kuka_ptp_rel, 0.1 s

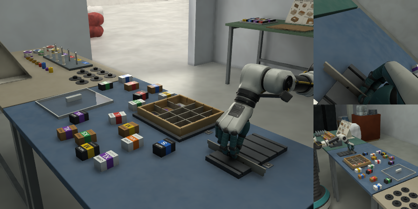R joints 19 11 86 13 -68 -4, 552 -296 32, 1 0 -100, 100 6 1, 0, tips 16 42 123, 22 56 124, 4 54 122, -10 40 66, -22 39 60. Torso joints 421. Base. Camera 1221 155 499, -60 -70 -38, -76 65 -2

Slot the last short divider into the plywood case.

PTP_REL {A1 0.40, A2 0.30, A3 2.01, A4 -0.10, A5 -2.42, A6 1.00}
